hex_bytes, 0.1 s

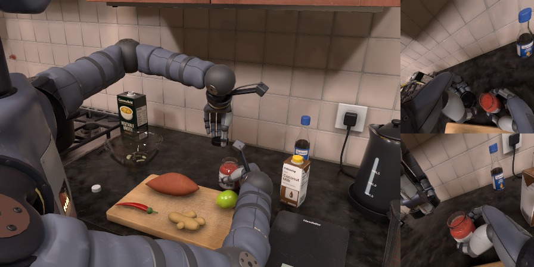R 89 507 861, -57 53 62, 74 0 68, 52, tips 15 14 124, 24 81 125, 6 81 126, -10 43 56, -22 42 51. L 65 388 871, 0 100 0, -4 0 -100, 42, tips 15 -16 124, 21 -70 125, 4 -75 125, -12 -69 121, -28 -69 109. Camera 541, 0 39 92, 100 0 0

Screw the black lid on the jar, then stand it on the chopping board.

8008008008008008009C87E180A7F88008008008008008008008008008008008008348108338008007E4BA2800800800800800800800800800800800800800800800
